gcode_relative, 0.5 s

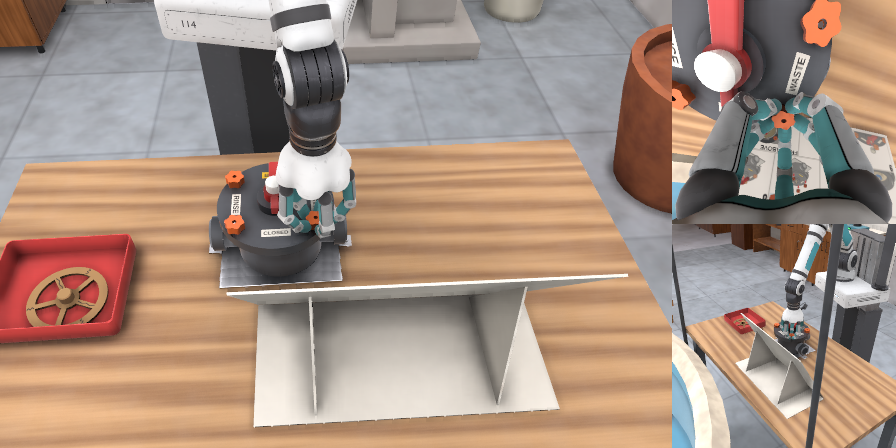R 458 229 124, 0 0 -100, 43 90 0, 21, tips 0 -18 146, 17 -6 146, 10 15 146, -10 16 146, -17 -5 146. Camera 969 345 724, -64 -11 -76, -17 99 1

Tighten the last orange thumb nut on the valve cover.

G91 G1 X-0.4 Y0.2 Z-0.3 A-0.2 B-0.1 C-54.8 S5.9
M100 (index) 0.1 1.6 0.0
